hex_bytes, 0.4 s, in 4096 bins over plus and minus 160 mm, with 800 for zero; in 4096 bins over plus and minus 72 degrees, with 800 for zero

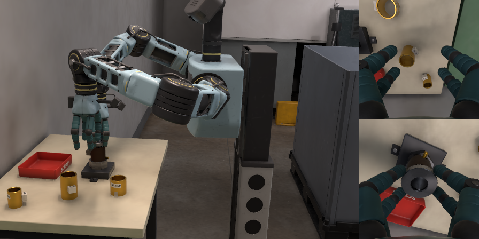R -254 483 1381, 0 100 0, 33 0 -94, 36, tips 19 -25 131, 19 27 131, -19 28 131, -19 -28 131. L -242 407 1161, 0 100 -1, -7 -1 -100, 59, tips 19 38 131, 19 -38 131, -19 -38 131, -19 38 131. Base. Camera 1450, 1 28 96, 100 -3 0

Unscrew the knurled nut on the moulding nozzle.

7FF8048038038004F0DA580390279C8006AB779800688768800983774800800800800800800775800800800800800800800800800800800800800800800
